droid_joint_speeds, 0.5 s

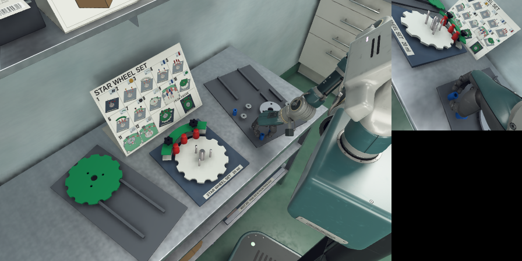R joints 20 91 -85 119 -28 -25 106, 291 -342 808, 0 -1 -100, 98 18 0, 23, tips 15 28 124, 23 66 126, 6 66 125, -10 40 66, -22 39 59. Torso joints 781. Base. Camera 147 420 1812, 31 -51 -80, -85 -53 1

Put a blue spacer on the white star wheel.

[0.00, 0.00, 0.00, 0.00, 0.00, 0.00, 0.00, 0.88, 0.000, 0.012, 0.001, 0.000, -0.016, 0.000, 0.000, -0.013, 0.001, 0.000, 0.000, 0.000, 0.000, 0.000, 0.000, 0.000, 0.000, 0.000, 0.000]
